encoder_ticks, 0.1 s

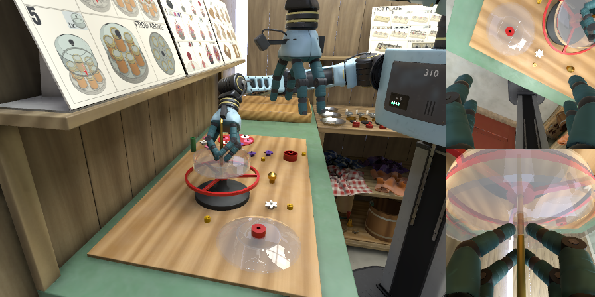R joints 75 36 -72 75 -84 57 60, 637 -86 144, 32 60 -73, -88 48 1, 11, tips 19 -13 130, 19 14 131, -19 5 130, -19 -5 130. L joints 124 17 -105 68 -59 98 -41, 517 77 316, 0 0 -100, 0 -100 0, 112, tips 19 66 131, 19 -66 131, -19 -66 131, -19 66 131. Torso joints 648. Base. Camera 795 584 427, -22 -91 -36, -97 24 -1
2904,2459,1229,2903,1094,2698,2733,11,19,-13,130,19,14,131,-19,5,130,-19,-5,130,3454,2237,855,2819,1379,3166,1584,112,19,66,131,19,-66,131,-19,-66,131,-19,66,131,648,0,0,2048

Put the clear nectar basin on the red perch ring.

2880,2456,1223,2896,1088,2675,2719,0,19,1,124,19,-9,119,-19,-14,118,-19,14,119,3454,2237,855,2820,1379,3166,1585,112,19,66,131,19,-66,131,-19,-66,131,-19,66,131,648,0,0,2048
